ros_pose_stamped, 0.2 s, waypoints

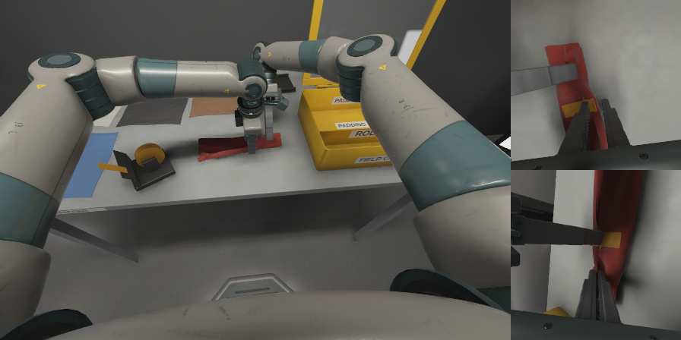R 620 -106 884, -64 0 -77, 77 -1 -64, 2. L 585 -39 877, 10 0 -100, -100 0 -10, 22. Base. Head -6 54. Camera 128 -7 1386, 58 -6 -82, -10 -100 0
right_pose: {position: {x: 0.6200, y: -0.1059, z: 0.8840}, orientation: {x: -0.668, y: -0.662, z: 0.240, w: 0.242}}
right_gripper: {position: 0.0017}
left_pose: {position: {x: 0.5852, y: -0.0393, z: 0.8767}, orientation: {x: -0.707, y: 0.706, z: -0.035, w: 0.034}}
left_gripper: {position: 0.0223}
base: {forward: 0.0000, left: 0.0000, turn_left: 0.000}
head: {pan: -0.099, tilt: 0.949}

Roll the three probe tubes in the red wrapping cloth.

right_pose: {position: {x: 0.6208, y: -0.1057, z: 0.8837}, orientation: {x: -0.667, y: -0.663, z: 0.241, w: 0.239}}
right_gripper: {position: 0.0000}
left_pose: {position: {x: 0.5842, y: -0.0382, z: 0.8665}, orientation: {x: -0.707, y: 0.706, z: -0.031, w: 0.032}}
left_gripper: {position: 0.0221}
base: {forward: 0.0008, left: 0.0006, turn_left: 0.000}
head: {pan: -0.103, tilt: 0.947}
